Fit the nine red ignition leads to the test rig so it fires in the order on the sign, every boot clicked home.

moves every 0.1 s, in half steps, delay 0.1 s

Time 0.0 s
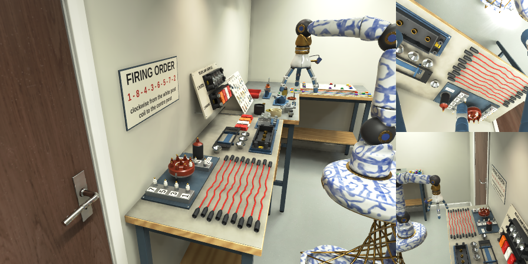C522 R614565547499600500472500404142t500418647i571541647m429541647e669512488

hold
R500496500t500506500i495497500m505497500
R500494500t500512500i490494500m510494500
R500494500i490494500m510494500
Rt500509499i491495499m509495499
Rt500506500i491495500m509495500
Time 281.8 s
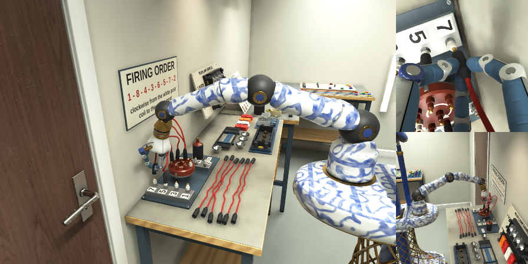C522 R454624479474595516461474589010t500488645i513508645m489506645e546546449

R502522501
R502522501
R501520498498500501500
R497518495494500500500
R497514495492500500500
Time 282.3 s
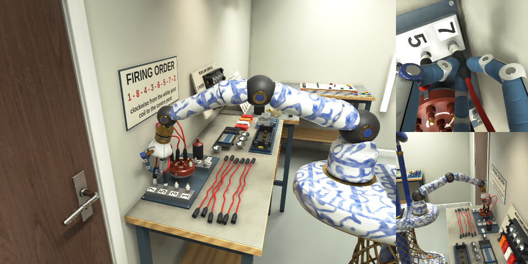C522 R454629478472595515461474588010t500488645i513508645m489506645e546546449

R495512495492498500500
hold
hold
R497510497498500499500
hold
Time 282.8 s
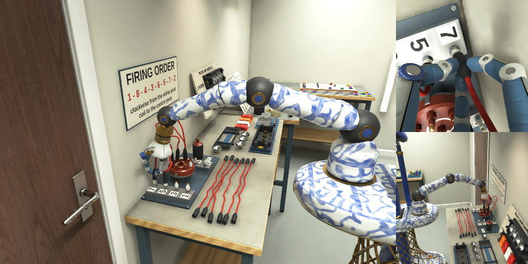C522 R453630478472595511460478589010t500488645i513508645m489506645e545548451

hold
R497520495m533481471
R495530495
R495538495
R495542495
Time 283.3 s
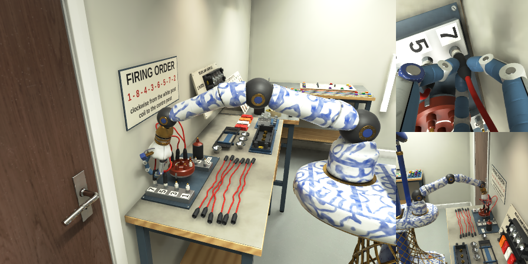C522 R453631478472595511461478589010t500488645i513508645m490506644e545549451

R495542495
hold
hold
hold
hold
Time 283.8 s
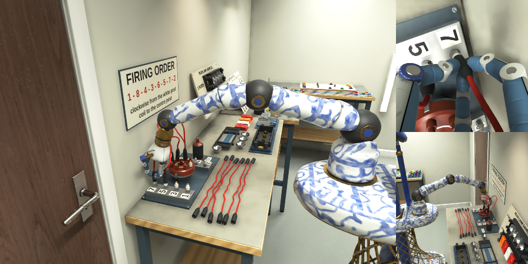C522 R453633478471595511461478589009t500489644i514508645m491507643e545550451

R499522498
R498512499t500521487i469482477m527482480
R500502500t500518489i473484480m524484483
R500494500t500516491i475486483m522486486
R500494500t500515492i477487485m521487487
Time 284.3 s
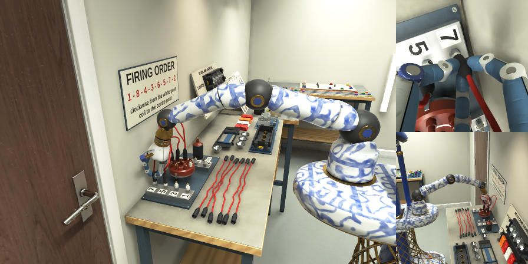C522 R453633478472595511460479589010t500488644i514508646m490507644e545550451

Rt500515492i478488486m520488488
Rt500514492i479488487m519489488
Ri480489488m518489489
Rt500513493
Rt500508495i486493491m512493493
Rt500498499i497499497m500500499
Rt500491501i505503500m492505502
Rt500490502i506504501m491506502
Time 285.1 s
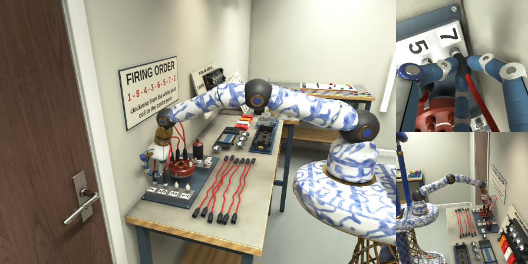C522 R453632478473596510460479589012t500486645i515508646m489506645e545549452

R500498500t500491502i506504501m491506502
Rt500496501i503502501m495503501
Rt500499500m498500500
Rt500501500m500499500
Rm501499500
R502498501
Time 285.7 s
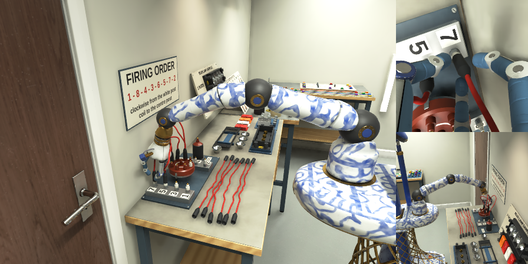C522 R453632478472596510460479589031t500477647i520512647m479512647e545549452

R502490499
R502476499
R501454496
R502432494
R499412489
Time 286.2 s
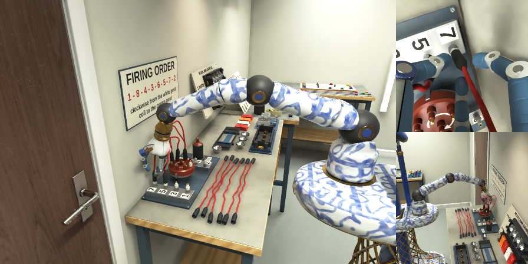C522 R453625477472596510460479589030t500477647i520512647m480511647e546546451

R498398485
R500392479
R505396476
R516402473
R528408468
